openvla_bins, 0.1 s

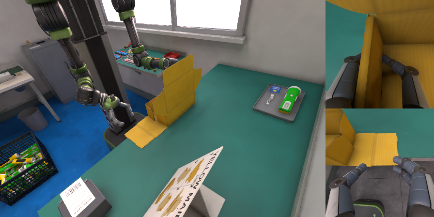R -191 54 826, 69 72 3, -58 58 -57, 60, tips 0 -39 146, 12 38 147, -12 38 146. L 160 -60 964, 69 70 19, -62 71 -32, 3, tips 0 12 142, 12 -11 147, -12 -7 145. Base. Camera 602, -12 -77 -63

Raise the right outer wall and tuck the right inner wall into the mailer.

127 140 132 125 131 124 121 128 128 128 128 128 128 128 128 128 128 128 128 128 128 128 0 128 128 128 128 128 128 128 128 128 128 128 128
